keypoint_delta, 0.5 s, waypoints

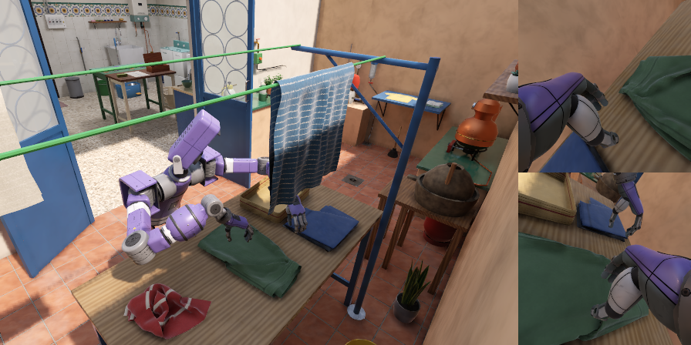R -58 866 955, 0 100 0, 95 0 30, 53, tips 15 13 124, 21 81 125, 4 81 125, -13 81 122. L 186 876 1044, 6 99 -15, -36 16 92, 53, tips 15 -13 125, 21 -81 126, 4 -81 125, -13 -81 121. Base. Camera 995, 2 50 87, 100 -4 0

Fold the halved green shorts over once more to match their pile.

R596520394492500533510499465t500495500i500505500m500505500r500505500 L497514399483497523504510521t500503500i500498500m500498500r500498500 B500500500
